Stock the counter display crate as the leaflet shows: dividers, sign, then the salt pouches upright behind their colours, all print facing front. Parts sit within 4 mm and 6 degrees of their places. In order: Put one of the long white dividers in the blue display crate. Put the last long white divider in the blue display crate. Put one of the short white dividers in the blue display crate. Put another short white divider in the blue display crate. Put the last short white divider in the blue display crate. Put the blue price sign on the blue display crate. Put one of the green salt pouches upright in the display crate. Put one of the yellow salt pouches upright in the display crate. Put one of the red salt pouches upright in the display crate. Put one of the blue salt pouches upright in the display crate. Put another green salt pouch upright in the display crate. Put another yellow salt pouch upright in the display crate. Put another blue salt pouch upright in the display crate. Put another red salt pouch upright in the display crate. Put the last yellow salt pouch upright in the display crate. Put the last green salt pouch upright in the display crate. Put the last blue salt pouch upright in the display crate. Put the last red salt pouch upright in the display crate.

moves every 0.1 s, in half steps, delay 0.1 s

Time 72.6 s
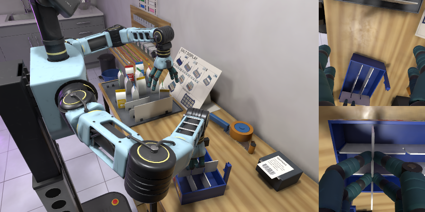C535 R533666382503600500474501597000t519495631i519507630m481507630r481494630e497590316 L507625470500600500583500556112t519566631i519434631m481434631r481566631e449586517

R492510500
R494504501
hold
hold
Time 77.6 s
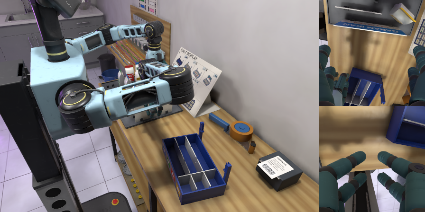C535 R496653447508599486545484412015t519484631i519516631m481516631r481484631e515580384 L497625491500600500583500556112t519566631i519434631m481434631r481566631e434587530

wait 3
R501498496 L499498496
hold
hold
R498500498
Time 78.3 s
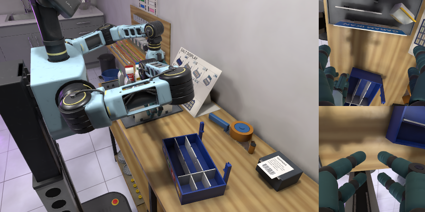C535 R496652446507599486544484412015t519484631i519516631m481516631r481484631e515580383 L497625491500600500583500556112t519566631i519434631m481434631r481566631e434587530

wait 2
B500503500
B500511500
L498500500 B500523500
B500535500
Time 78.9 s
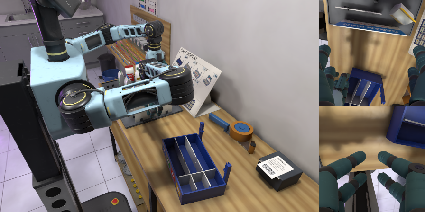C535 R496653447507599487544485412015t519484631i519516631m481516631r481484631e515580385 L497625491500600500583500556112t519566631i519434631m481434631r481566631e433587531

B500545500
B500553500
B500558499
B500560499
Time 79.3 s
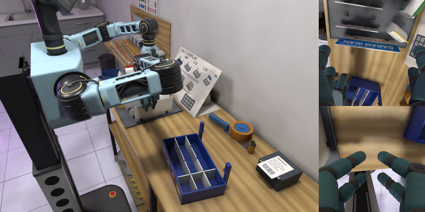C535 R488653464507599486544485412015t519484631i519516631m481516631r481484631e507580401 L489625508500600500583500556112t519566631i519434631m481434631r481566631e425587547

B500558500
B500554500
B500547500
B500538500
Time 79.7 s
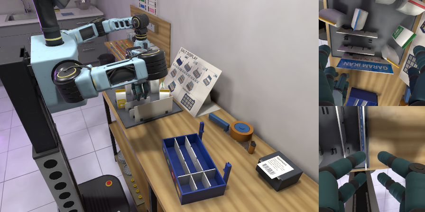C535 R476653488508599486544484412015t519484631i519516631m481516631r481484631e494580426 L477625532500600499583500556112t519566631i519434631m481434631r481566631e413587573

B500526500
B500514500
hold
hold
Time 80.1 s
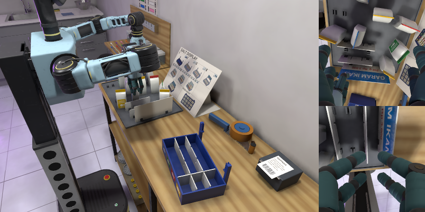C535 R471653497508599486544484412015t519484631i519516631m481516631r481484631e491580432 L473625541500600499583500556112t519566631i519434631m481434631r481566631e410587579

hold
hold
hold
hold
